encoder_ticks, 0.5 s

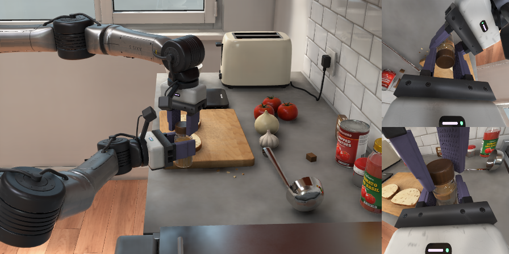R joints 69 25 -94 94 -27 -58 -77, 666 -30 1025, 97 25 0, 25 -97 0, 42. L joints 92 -3 -91 43 -88 91 97, 659 -32 1072, 0 0 -100, -77 64 0, 37. Torso joints 367. Base. Camera 540 -1011 1516, 13 90 -41, 99 -14 0
2836,2333,977,3114,1738,1391,1176,42,3096,2009,1015,2536,1046,3084,3149,37,367,0,0,2048

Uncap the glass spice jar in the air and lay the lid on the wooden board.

2835,2333,977,3114,1739,1392,1177,32,3102,2006,1013,2527,1053,3088,3648,28,367,0,0,2048
